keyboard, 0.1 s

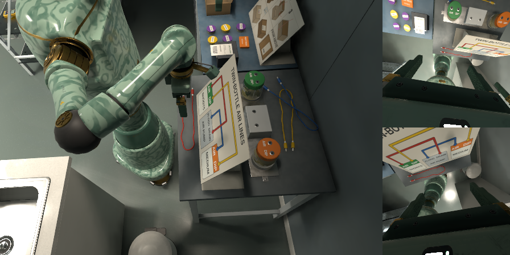R -51 638 440, 0 100 0, -4 0 -100, 110. L 62 545 771, 0 100 0, -3 0 -100, 110. Base. Camera 1959, -4 89 46, 100 5 0

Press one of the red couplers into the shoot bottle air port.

B 8 -6 -3.2
